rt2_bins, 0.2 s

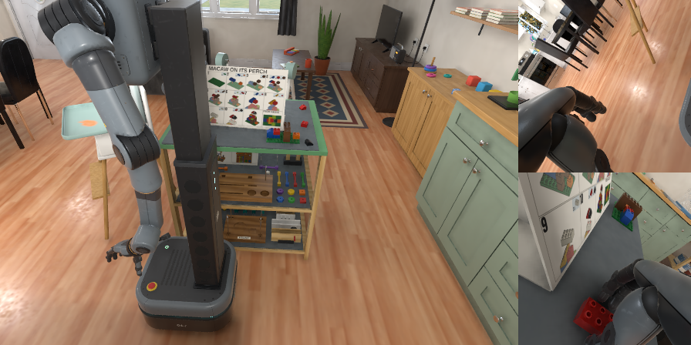R -14 -405 832, 1 0 -100, -98 22 -1, 46, tips 17 14 124, 26 76 125, 6 76 125, -13 40 67. L 112 260 616, 20 14 -97, -85 52 -9, 96, tips 17 13 122, 29 -106 123, 6 -107 125, -18 -107 121. Base. Camera -375 911 1520, 3 -81 -59, -100 -5 2

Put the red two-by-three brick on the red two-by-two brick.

0 128 128 126 128 128 128 155 128 130 128 127 125 128 128 125 128 128 128 128 128 128 128 128 128 128 0 128 128 128 128 128 128 128 128 128 128 128 128 128 128 128
